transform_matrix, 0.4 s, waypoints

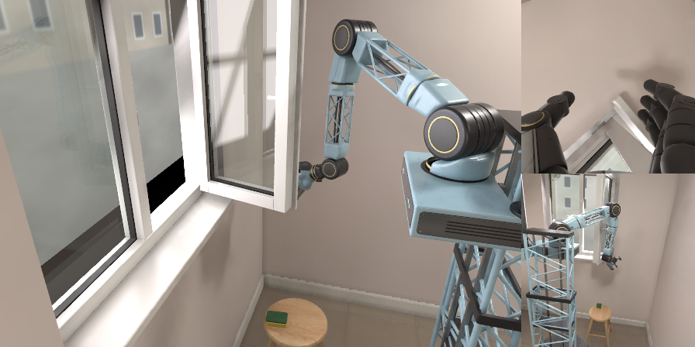R 614 -426 1081, 82 -33 -47, -15 67 -73, 117, tips 0 -71 176, 30 69 178, 0 69 179, -30 69 178. Camera 305 1012 1773, 24 -88 -41, -96 -27 0
matrix: -0.552 -0.149 0.821 0.614 -0.666 0.671 -0.326 -0.426 -0.503 -0.726 -0.469 1.081; gripper: 0.117; thumb: 0.000 -0.071 0.176; index: 0.030 0.069 0.178; middle: 0.000 0.069 0.179; ring: -0.030 0.069 0.178

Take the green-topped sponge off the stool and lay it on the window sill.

matrix: -0.664 -0.428 0.613 0.626 -0.573 0.818 -0.050 -0.415 -0.480 -0.384 -0.789 0.991; gripper: 0.118; thumb: 0.000 -0.072 0.176; middle: 0.000 0.069 0.178; ring: -0.030 0.069 0.179
